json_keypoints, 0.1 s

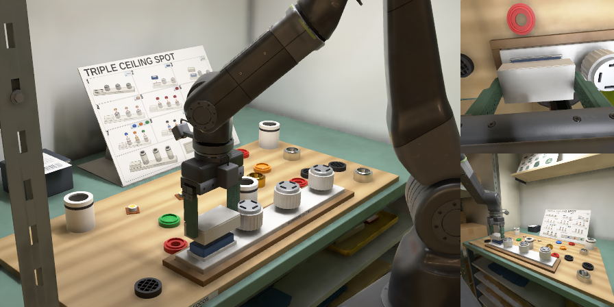R 395 187 96, 0 0 -100, 10 -100 0, 93. Base. Camera -293 792 574, 68 -64 -36, -68 -73 1
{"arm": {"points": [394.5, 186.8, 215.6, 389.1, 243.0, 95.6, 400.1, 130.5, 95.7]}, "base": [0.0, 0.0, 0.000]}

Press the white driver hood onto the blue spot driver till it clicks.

{"arm": {"points": [394.0, 187.5, 203.2, 389.0, 238.2, 83.2, 399.1, 136.7, 83.2]}, "base": [-0.2, 0.0, 0.000]}
